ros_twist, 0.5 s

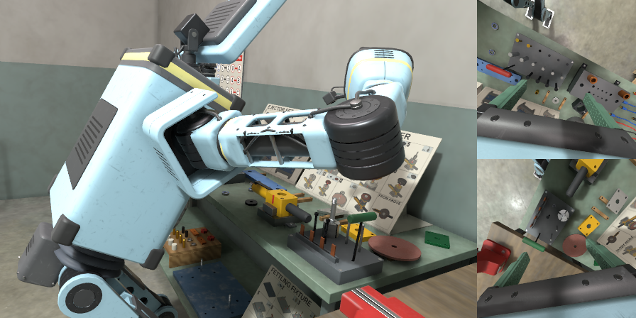R 389 -375 231, 0 -1 -100, 71 71 -1, 110. L 345 386 256, 0 0 -100, -21 98 0, 110. Base. Camera -225 -911 407, 48 84 -24, 88 -48 7

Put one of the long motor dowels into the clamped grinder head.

right_twist: {linear: {x: -0.006, y: 0.002, z: -0.150}, angular: {x: 0.00, y: -0.01, z: -0.01}}
right_gripper: {position: 0.037}
left_twist: {linear: {x: 0.000, y: 0.000, z: 0.000}, angular: {x: 0.00, y: 0.00, z: 0.00}}
left_gripper: {position: 0.110}
cmd_vel: {linear: {x: 0.000, y: 0.000}, angular: {z: 0.000}}
